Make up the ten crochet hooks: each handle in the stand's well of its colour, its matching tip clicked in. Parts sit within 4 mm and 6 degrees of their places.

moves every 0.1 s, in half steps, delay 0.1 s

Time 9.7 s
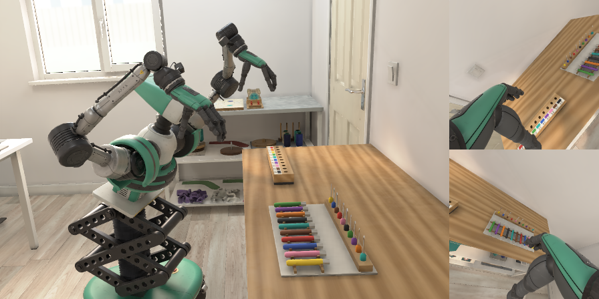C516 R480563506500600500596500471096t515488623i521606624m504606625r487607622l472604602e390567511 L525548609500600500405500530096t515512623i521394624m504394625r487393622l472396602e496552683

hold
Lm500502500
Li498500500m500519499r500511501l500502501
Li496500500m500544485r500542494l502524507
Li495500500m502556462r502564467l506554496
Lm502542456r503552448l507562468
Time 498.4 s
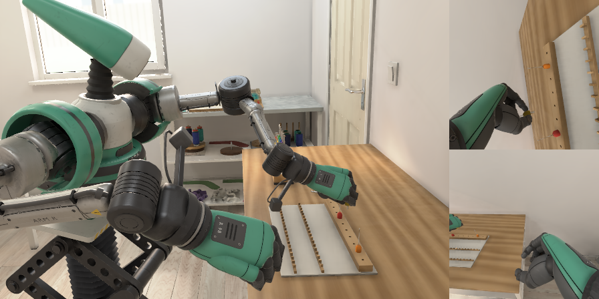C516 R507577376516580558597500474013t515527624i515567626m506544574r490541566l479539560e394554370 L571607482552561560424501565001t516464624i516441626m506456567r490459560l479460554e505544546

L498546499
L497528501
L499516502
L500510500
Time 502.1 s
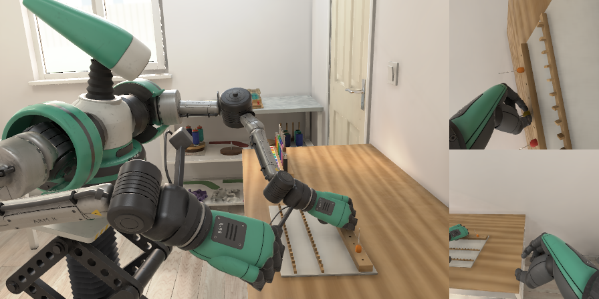C516 R507577376516580558597500474013t515527624i515567626m506544574r490541566l479539560e394554370 L571621481552560561424498566001t516465624i516441626m506456567r490459560l479460554e505553541

Lt500501500i500499500
Lt500502500i500498500
Lt501502500i500497500
Lt500503500i499497500
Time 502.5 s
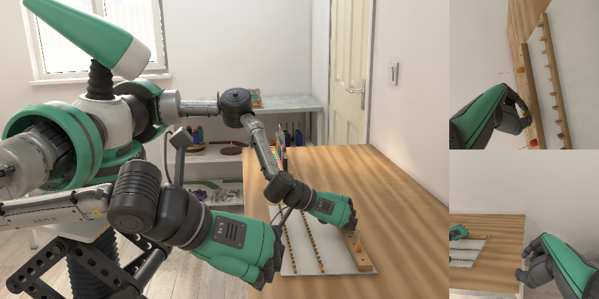C516 R507577376516580558597500474013t515527624i515567626m506544574r490541566l479539560e394554370 L571621481552560561424498566003t516466624i516440625m506456567r490459560l479460554e505553541

Lt500504500i499496500m500500502r500500502l500500502
Lt499504500m500501504r500500503l500501504
Lr500499503
Lm500501504r500500502
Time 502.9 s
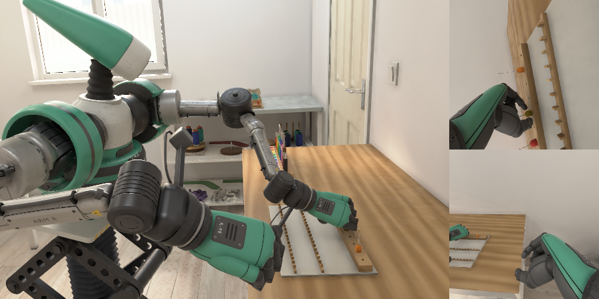C516 R507577376516580558597500474013t515527624i515567626m506544574r490541566l479539560e394554370 L571621481552560561424498565009t516471625i515436625m506457570r490459562l478460557e505553541

Lm500500502r500500502l500500502
Lm500500502
L497496497m500499502r500500502
L492492493r500501501l501500501
L487484484r500501501
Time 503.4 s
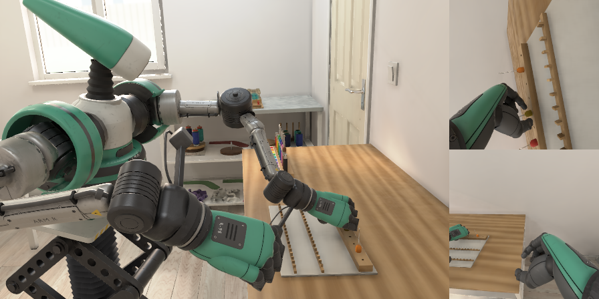C516 R507577376516580558597500474013t515527624i515567626m506544574r490541566l479539560e394554370 L570621481552560561424498565010t515471624i515435626m507457573r490459565l478461559e505553541

L481476477r500501501
L472464467
L466450461
L466440461e494468476
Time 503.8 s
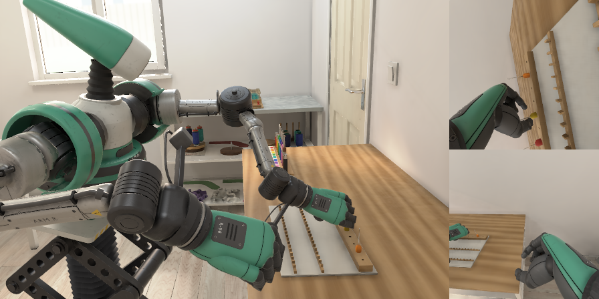C516 R507577376516580558597500474013t515527624i515567626m506544574r490541566l479539560e394554370 L567617478552560561424498566011t515471624i515435625m507456574r490460566l479461560e505551539

L470436467
L477442476
L485454483
L493470491
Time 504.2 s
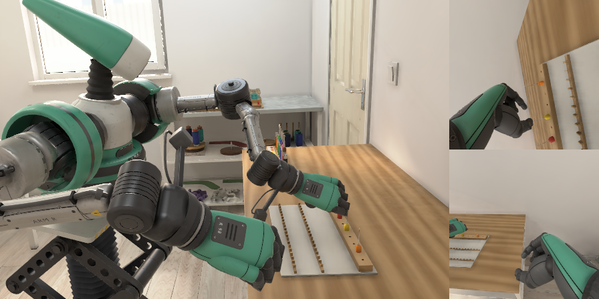C516 R507577376516580558597500474013t515527624i515567626m506544574r490541566l479539560e394554370 L560603469552560561425499566011t515471624i515435625m507456574r490460566l479461560e504545535

L497486497
hold
hold
hold
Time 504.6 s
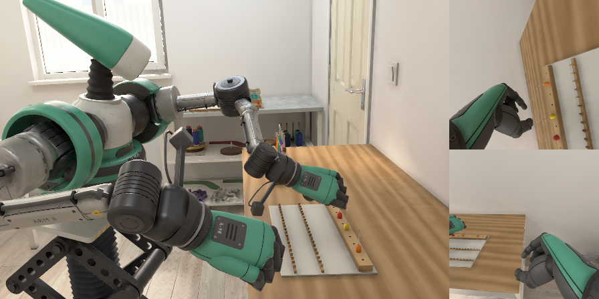C516 R507578376516580558597500474013t515527624i515567626m506544574r490541566l479539560e394554370 L559599468552560561424498566011t515471624i515435625m507456574r490460566l479461560e504543535

L503500519494496498500t500502500i500498500
L504500538488490497500
L509498559481484499500e506494554
L510496573475480499500e505490569
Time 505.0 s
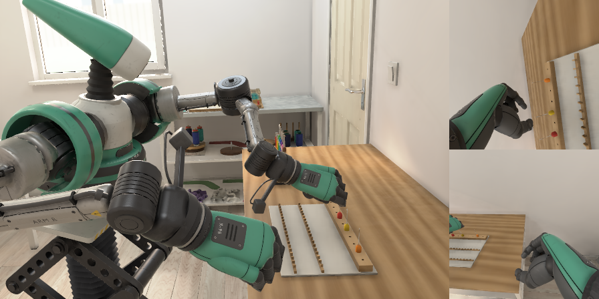C516 R507578376516580558597500474013t515527624i515567626m506544574r490541566l479539560e394554370 L560600473550563560422503562013t515473625i515433625m507456574r490460566l479461560e504543538

L510496577472478495500
L510498573469476496500
L510498566469476496500
L509498564471476497500
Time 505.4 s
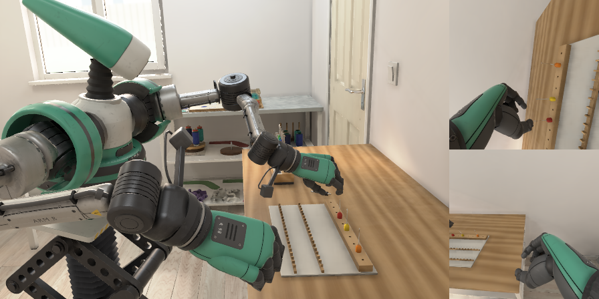C516 R507578376516580558597500474013t515527624i515567626m506544574r490541566l479539560e394554370 L561599487543573553414515549013t515473625i515433625m507456575r490460566l479461560e505543553

L508498561471476497500
L509496559471476497500e490506558
L507498559471476497500e487502553
L508498557470476494500
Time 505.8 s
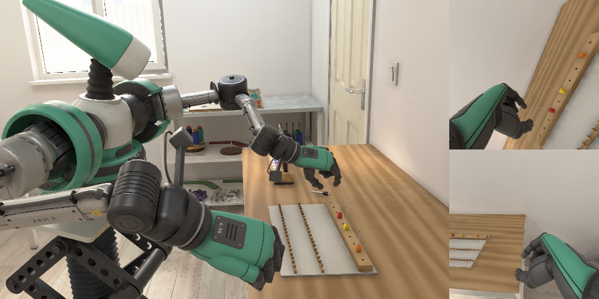C516 R507577376516580558597500474013t515527624i515567626m506544574r490541566l479539560e394554370 L563599499537582543408526528013t515473625i515433625m507456575r490460566l479461560e503545567

L508496557470476494500
L506498556471476497500
L506498554471476497500
L506500554469478496500
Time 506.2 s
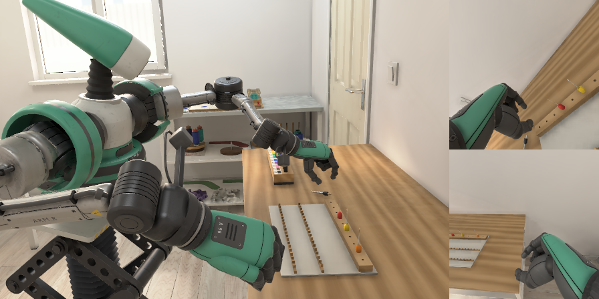C516 R507577376516580558597500474013t515527624i515567626m506544574r490541566l479539560e394554370 L564599511533590530406533505013t515473625i515433626m507456575r490460566l479461560e500547578

L506500554469478496500e474506548
L506498554469476496500
L506498556471476497500
L506500556471476497500
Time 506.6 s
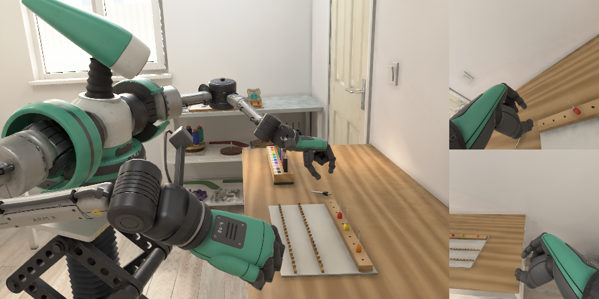C516 R507577376516580558597500474013t515527624i515567626m506544574r490541566l479539560e394553370 L566599523532594512408534479013t515473625i515433626m507456575r490460566l479461560e494549589

L506498554470476494500
L504500555470476494500
L505500558469478496500
L507500559471478497500
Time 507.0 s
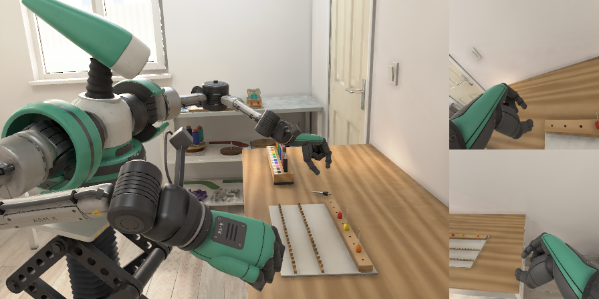C516 R507578376516580558597500474013t515527624i515567626m506544574r490541566l479539560e394553370 L567599533534594499414531458013t515473625i515433626m507456575r490460566l479461560e488551598

L506500561471476497500
L503500562469476496500
L505506562469478496500
L505516562469478496500
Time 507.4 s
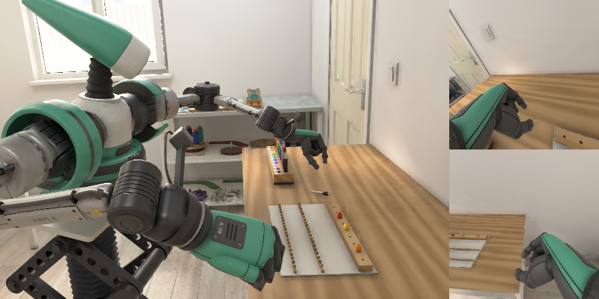C516 R507577376516580558597500474013t515527624i515567626m506544574r490541566l479539560e394553370 L568600547538591482425519437013t515473625i515433626m507456575r490460566l479461560e480553606

L505536553469476496500
L502556538472476495500e481506514
L501566520475480497500
L499562508479484498500
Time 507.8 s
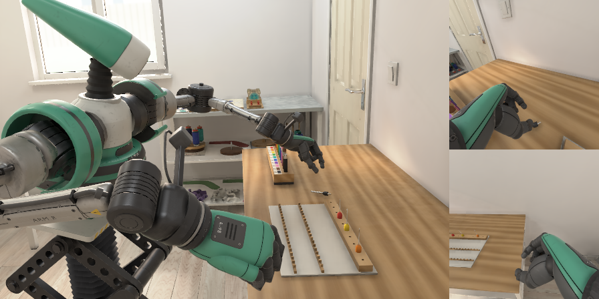C516 R507577376516580558597500474013t515527624i515567626m506544574r490541566l479539560e394553370 L569608556545584470437506422013t515473625i515433626m507456575r490460566l479461560e473555610

L497548501487490499500
L498532499494494500500
L500518500498498499500
L500510500
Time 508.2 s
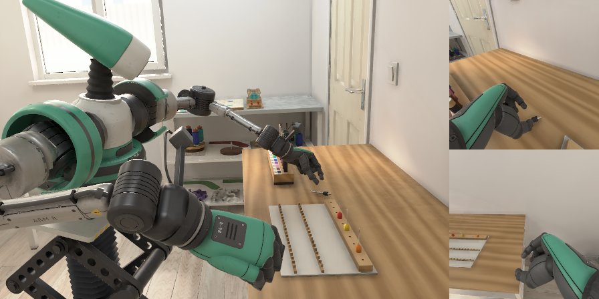C516 R507577376516580558597500474013t515527624i515567626m506544574r490541566l479539560e394554370 L569617556548581466443500418013t515473625i515433626m507456575r490460566l479461560e474557610

L500504500
hold
hold
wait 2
L511506487
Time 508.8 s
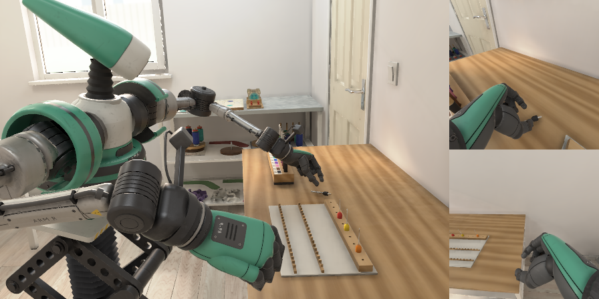C516 R507577376516580558597500474013t515527624i515567626m506544574r490541566l479539560e394554370 L569618557548581466443500418013t515473625i515433626m507456575r490460566l479461560e474557610

L522514478
L521520480
L513522488
L505522493
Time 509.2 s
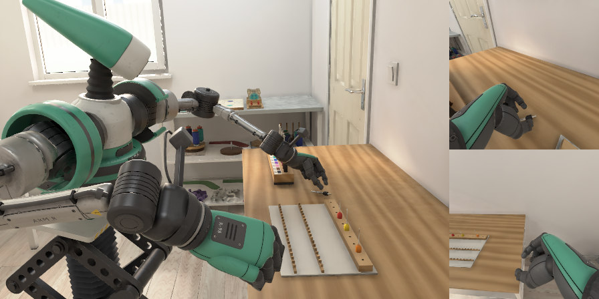C516 R507578376516580558597500474013t515527624i515567626m506544574r490541566l479539560e394554370 L573621553548581466443500418013t515473625i515433626m507456575r490460566l479461560e478559607

L501522498
L497520501
L499514502
L500508500
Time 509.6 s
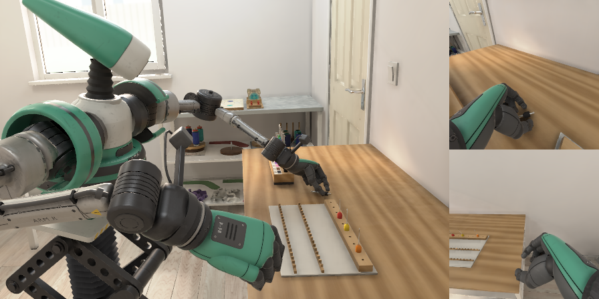C516 R507577376516580558597500474013t515527624i515567626m506544574r490541566l479539560e394554370 L573625552548581466443500418013t515473625i515433626m507456575r490460566l479461560e480560605

L500504500
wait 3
Lt499500500
hold
hold
L500504500
L500508500
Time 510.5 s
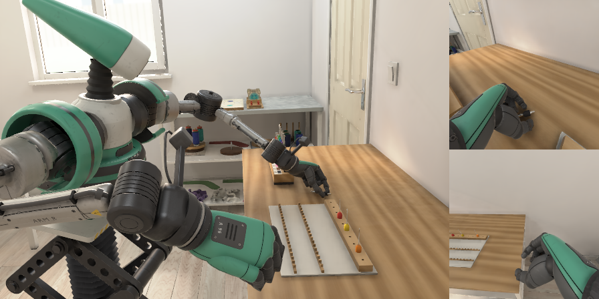C516 R507577376516580558597500474013t515527624i515567626m506544574r490541566l479539560e394554370 L573627553548581466443500418013t516473625i515433625m507456575r490460566l479461560e480561605

hold
hold
Lt498500500
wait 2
L500504500
L500502500
Lt497500500
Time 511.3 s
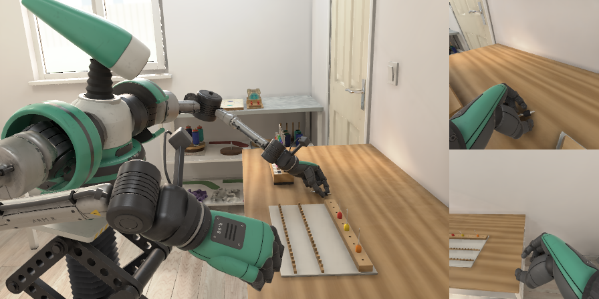C516 R507577376516580558597500474013t515527624i515567626m506544574r490541566l479539560e394554370 L573627553548581466443500418013t516473625i515433625m507456575r490460566l479461560e480561605

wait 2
Lt499494500i500505500
hold
Lt500494500i501506500
Lt499494500i500506500
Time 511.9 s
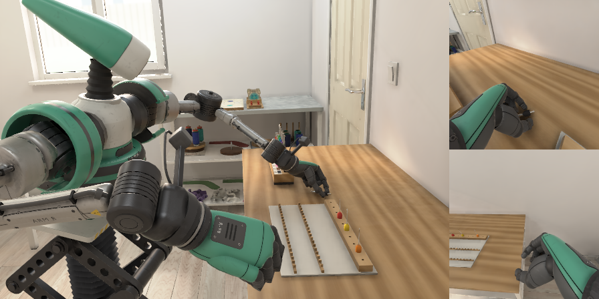C516 R507577376516580558597500474013t515527624i515567626m506544574r490541566l479539560e394554370 L573627552548581466443500418009t516470625i515436626m507456574r490460566l479461560e480561605

Lt499494500i501505500
Lt499494500i501506500
Lt499497499i501503499
Lt499493497i501507497m500500499r500500499l500500499
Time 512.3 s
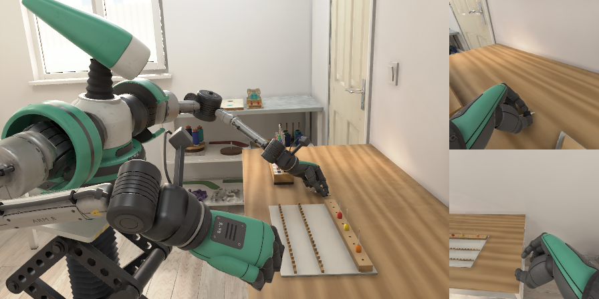C516 R507577376516580558597500474013t515527624i515567626m506544574r490541566l479539560e394554370 L573627552548581466443500418003t516466625i516441626m507456574r490460566l479461560e480561605

Lt499489496i501510496m500500497r500500497l500500497
Ll501500497
Lm500500497r500500497
Lm500500497r500500497l501499497
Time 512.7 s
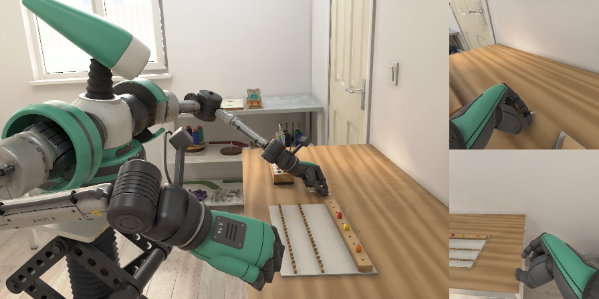C516 R507577376516580558597500474013t515527624i515567626m506544574r490541566l479539560e394554370 L573627552548581466443500418001t516465625i516443625m507456572r490460564l479461557e480561605

L499498502m500500497
L500490500m500500497r500500497e499490502
L500474500t500491497i501507498m500500497r500500497l500500498e499486504
L500456500t501494498i501505499m500500497l500500498e495482507
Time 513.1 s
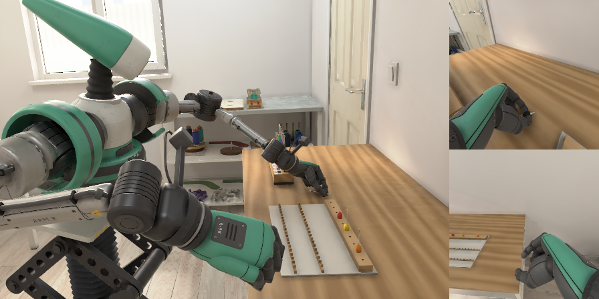C516 R507577376516580558597500474013t515527624i515567626m506544574r490541566l479539560e394554370 L573627553548581466443500418001t515465625i516442625m507456569r490460561l479460555e480560605

L500444500504504501500t501495499i501504499r500499499l500499499
L503432499511508504500r499498500
L503434497520512508500t500496499m500500501r499499501l500500501
L503440497528516511500
